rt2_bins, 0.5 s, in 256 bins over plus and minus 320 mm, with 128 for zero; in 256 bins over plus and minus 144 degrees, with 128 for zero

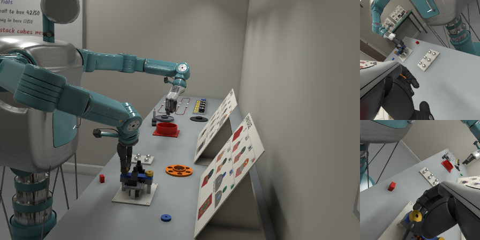R 398 -144 84, 0 -1 -100, -12 99 -1, 21, tips 15 29 124, 24 66 125, 6 65 125. L 469 397 146, 0 0 -100, 18 98 0, 20, tips 17 -22 106, 17 -72 107, 6 -43 74. Base. Camera 669 -1210 533, -9 97 -24, 99 11 7

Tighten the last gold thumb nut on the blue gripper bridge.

0 128 128 129 128 128 180 186 128 127 128 128 128 128 128 129 128 128 128 128 128 128 128 202 128 128 128 128 128 128 128 128 128 128 128 128
